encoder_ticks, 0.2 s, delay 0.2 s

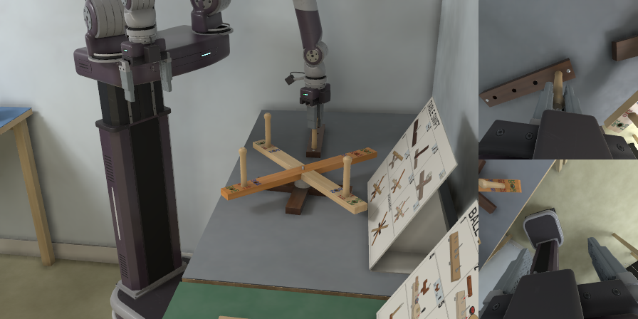R joints 15 0 17 135 0 27 -10, 291 -252 337, 0 0 -100, -10 -99 0, 94. L joints 21 30 62 75 -1 13 -21, 373 311 103, 0 0 -100, 0 -100 0, 20. Torso joints 861. Base. Camera 1361 -1038 739, -64 65 -41, 72 69 -4
2223,2050,2244,3583,2049,2360,1939,94,2289,2391,2749,2900,2040,2196,1814,20,861,0,0,2048

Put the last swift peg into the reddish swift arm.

2224,2050,2244,3583,2049,2360,1939,94,2291,2374,2747,2913,2040,2203,1813,0,861,0,0,2048
